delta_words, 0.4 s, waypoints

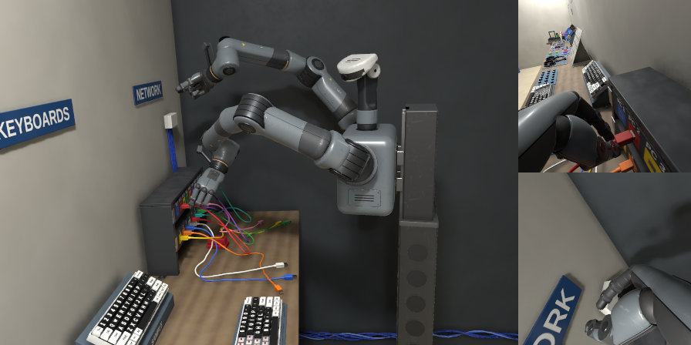R -284 114 1679, -91 41 -8, 3 27 96, 9, tips 26 28 124, 25 64 125, 6 44 75, -13 40 67. L -241 472 1456, -48 88 4, 8 0 100, 0, tips 24 -36 125, 24 -54 124, 6 -43 75, -13 -40 67. Base. Camera 674, -1 25 97, 100 5 0

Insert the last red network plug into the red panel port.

R right 2 up 1 near 1 tipaway 0 open 1t499500500i500500500m500500500r500500500 L left 18 down 1 away 2 tipaway 0t502495498i500506497r500500500 B500500500
